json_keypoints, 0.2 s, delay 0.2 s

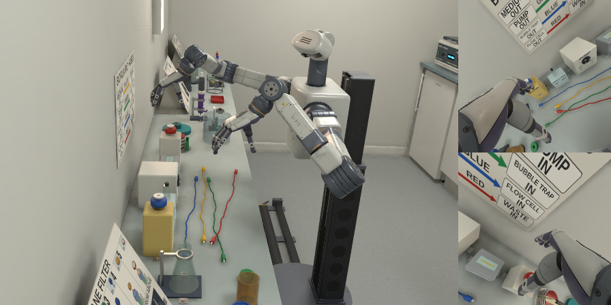R 617 -100 311, 0 0 -100, 100 0 0, 96, tips 15 -12 123, 21 106 124, 4 106 125, -13 107 122, -28 104 102. L 383 407 322, 0 0 -100, -100 0 0, 96, tips 15 12 123, 21 -106 124, 4 -106 125, -13 -107 122, -28 -104 102. Base. Camera 511 1826 870, -7 -93 -37, -100 6 6
{"right": {"points": [616.6, -99.7, 430.7, 558.5, -99.7, 310.7, 674.5, -99.6, 310.7], "thumb": [14.9, -12.0, 123.1], "index": [21.1, 105.6, 124.2], "middle": [3.9, 106.3, 125.3], "ring": [-12.6, 106.7, 121.6], "little": [-28.1, 104.4, 102.2]}, "left": {"points": [382.7, 407.0, 441.5, 324.7, 407.0, 321.5, 440.7, 406.9, 321.5], "thumb": [15.0, 12.0, 123.1], "index": [21.1, -105.6, 124.2], "middle": [3.9, -106.2, 125.3], "ring": [-12.6, -106.9, 121.5], "little": [-28.2, -104.4, 102.2]}, "base": [0.0, 0.0, 0.000]}

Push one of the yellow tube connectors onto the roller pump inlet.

{"left": {"points": [382.7, 407.0, 441.5, 329.6, 407.0, 321.5, 435.7, 406.9, 321.5], "index": [17.1, -105.7, 124.2], "middle": [3.9, -62.0, 110.3], "ring": [-12.6, -64.9, 115.5], "little": [-26.1, -80.4, 109.2]}}
